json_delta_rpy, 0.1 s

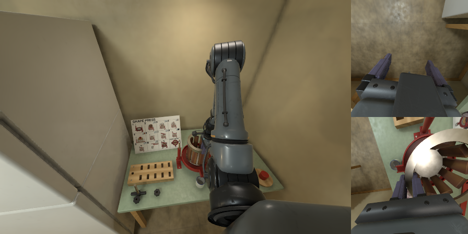R 26 -574 993, 13 7 -99, 20 -98 -5, 19. L 350 160 852, 0 0 -100, 0 -100 0, 94. Base. Head -85 37. Camera 167 -87 1624, 6 -80 -60, -100 -8 0

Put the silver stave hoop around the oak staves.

{"right": {"position": {"x": 0.0, "y": -0.3, "z": -5.6}, "grip": 0.16}}
